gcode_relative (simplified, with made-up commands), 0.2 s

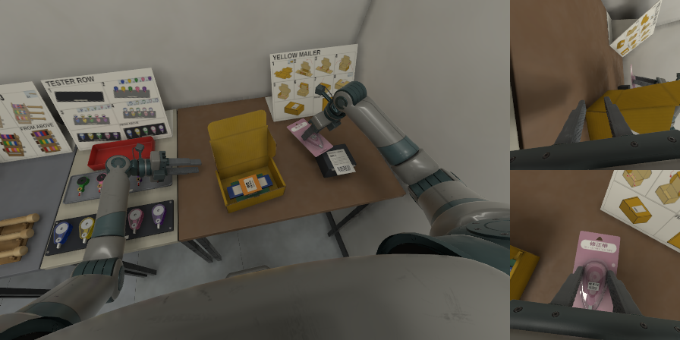R 633 -357 125, 32 12 -94, 36 -93 1, 52. L 606 120 75, 12 -90 -43, 6 -42 91, 40. Base. Head -12 58. Camera 123 -15 763, 52 -11 -85, -21 -98 0

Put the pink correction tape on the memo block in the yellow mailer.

T1 G91 G1 X-35.6 Y19.2 Z0.1 A-0.3 B0.0 C7.5 S47.4
